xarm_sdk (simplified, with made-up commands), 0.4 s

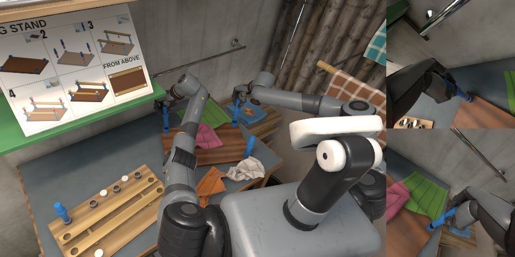R 739 -191 957, 1 0 -100, 98 19 1, 12, tips 17 33 124, 25 61 125, 6 62 125, -13 56 121. L 751 158 957, 2 1 -100, -58 -82 -2, 11, tips 17 -33 123, 25 -58 125, 6 -62 124, -13 -54 121. Base. Camera -116 283 1730, 67 -20 -71, -23 -97 7
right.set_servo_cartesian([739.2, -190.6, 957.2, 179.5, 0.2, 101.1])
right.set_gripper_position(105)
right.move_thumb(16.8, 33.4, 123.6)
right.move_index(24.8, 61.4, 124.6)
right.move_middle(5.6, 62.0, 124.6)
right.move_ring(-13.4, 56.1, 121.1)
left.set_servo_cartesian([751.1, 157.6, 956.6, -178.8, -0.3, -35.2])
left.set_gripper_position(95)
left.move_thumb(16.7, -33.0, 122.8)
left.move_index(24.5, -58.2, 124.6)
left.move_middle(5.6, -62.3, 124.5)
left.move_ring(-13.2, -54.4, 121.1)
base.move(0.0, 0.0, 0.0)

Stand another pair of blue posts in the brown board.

right.set_servo_cartesian([732.1, -191.2, 949.2, 176.3, 0.6, 101.1])
right.set_gripper_position(0)
right.move_thumb(19.8, 53.5, 116.6)
right.move_index(23.8, 49.2, 120.5)
right.move_middle(5.6, 53.1, 120.7)
right.move_ring(-13.9, 55.6, 121.1)
left.set_servo_cartesian([747.0, 152.0, 949.3, -175.4, -0.1, -35.3])
left.set_gripper_position(1)
left.move_thumb(20.3, -59.0, 112.0)
left.move_index(23.5, -41.6, 117.6)
left.move_middle(5.6, -52.2, 120.4)
left.move_ring(-12.9, -54.8, 121.1)
